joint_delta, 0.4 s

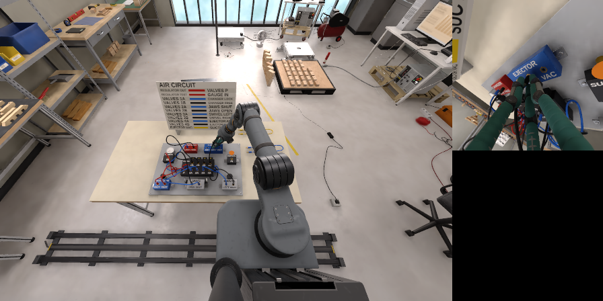R joints -7 -4 87 65 46 42 129, 636 250 66, 0 51 -86, 3 -86 -51, 15. Torso joints 981. Base. Head 0 57. Camera 8 168 970, 54 0 -84, 0 -100 0

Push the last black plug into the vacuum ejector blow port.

R497501520483495494508485 B500500500
